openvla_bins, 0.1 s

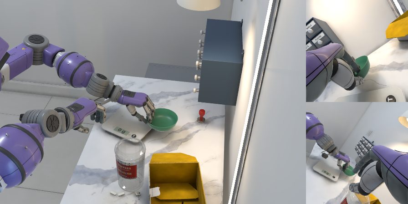R -181 61 1132, 22 51 83, 49 -79 36, 26, tips 15 26 124, 21 67 125, 4 67 125, -12 68 121. L -18 65 1441, 47 75 46, -86 28 43, 0, tips 16 -37 123, 22 -53 125, 4 -50 124, -12 -50 122. Camera 1000, 1 -79 -61

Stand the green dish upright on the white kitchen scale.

128 128 128 128 128 128 68 128 128 128 128 128 128 128 128 128 128 128 128 115 122 136 129 128 130 0 128 128 128 128 128 128 128 128 128 128 128 128
